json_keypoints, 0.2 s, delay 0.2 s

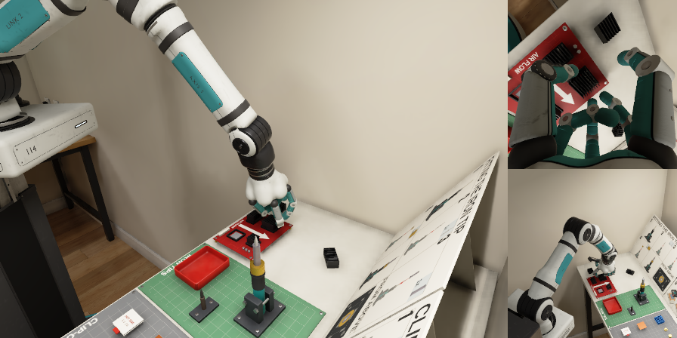R 675 51 871, 19 24 -95, 80 -59 1, 43, tips 0 -47 147, 66 -21 147, 12 16 146, -12 16 146, 20 7 93. Base. Camera 692 -627 1324, -9 90 -42, 100 8 -5
{"arm": {"points": [652.7, 21.8, 985.1, 650.1, 69.7, 870.8, 700.5, 32.4, 871.2], "thumb": [0.0, -47.3, 146.9], "index": [65.9, -21.2, 146.9], "middle": [12.0, 16.4, 146.5], "ring": [-12.1, 16.5, 146.4], "little": [19.9, 6.7, 93.4]}, "base": [0.0, 0.0, 0.000]}

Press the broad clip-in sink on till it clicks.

{"arm": {"points": [653.2, 21.0, 969.1, 650.1, 69.4, 855.0, 700.4, 32.2, 855.0], "thumb": [0.0, -47.9, 146.5], "index": [65.6, -21.2, 147.1], "middle": [11.8, 16.9, 146.9], "ring": [-12.1, 16.3, 146.4], "little": [20.0, 6.7, 93.2]}}
